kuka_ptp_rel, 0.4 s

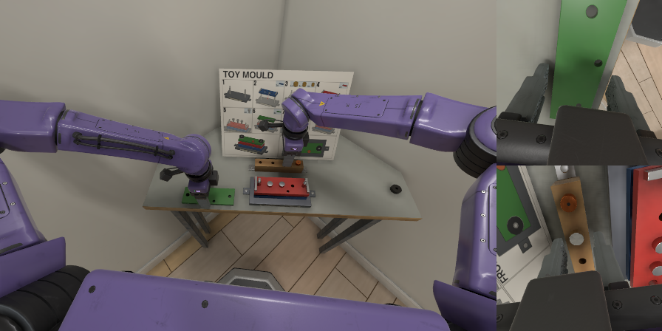R joints 110 23 60 90 86 82 -58, 522 -81 892, 0 -1 -100, -100 -6 0, 34. L joints 122 44 43 127 -65 -68 5, 386 168 851, 0 0 -100, -100 -7 0, 69. Torso joints 718. Base. Camera 121 8 1422, 56 6 -83, 11 -99 0

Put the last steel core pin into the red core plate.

R: PTP_REL {A1 -0.65, A2 -0.24, A3 -0.17, A4 -0.47, A5 -0.16, A6 -0.50, A7 0.07}
L: PTP_REL {A1 -0.03, A2 -0.01, A3 0.01, A4 -0.05, A5 0.03, A6 -0.01, A7 -0.05}
